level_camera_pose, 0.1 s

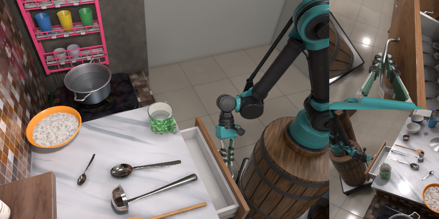R 267 957 566, 6 76 -65, -95 -17 -28, 11. Camera 1000, 0 74 67, 100 1 0
R567739392506576435405483472011

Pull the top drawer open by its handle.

R570737393511576436405488470000
